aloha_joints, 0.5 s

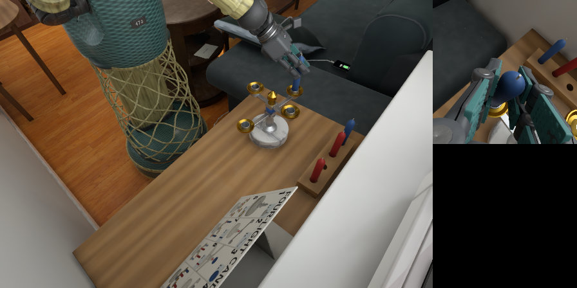R joints 129 -3 46 104 63 24 93, 740 268 229, 52 42 -74, 64 -77 1, 20. Torso joints 579. Base. Camera 1131 -319 752, -51 32 -80, 62 78 -9
[2.259, -0.056, 0.805, 1.811, 1.102, 0.411, 1.619, 0.18, 0.579, 0.000, 0.000, 0.000]

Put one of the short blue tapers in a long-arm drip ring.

[2.228, -0.058, 0.804, 1.807, 1.051, 0.427, 1.651, 0.10, 0.579, 0.000, 0.000, 0.000]
